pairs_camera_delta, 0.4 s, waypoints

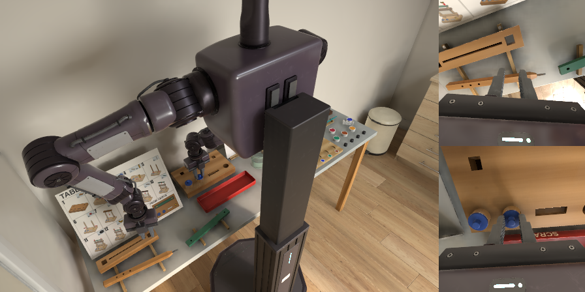R -96 137 1314, 7 75 66, 82 -42 39, 24. L -273 336 1044, 6 75 66, 97 -19 12, 24. Base. Camera 1797, -7 -75 -66

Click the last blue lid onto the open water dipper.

R: position x=-1 y=-14 z=-13 grip=+1 | L: position x=+0 y=+0 z=+0 rotation rx=-0.1 ry=+0.0 rz=+0.0
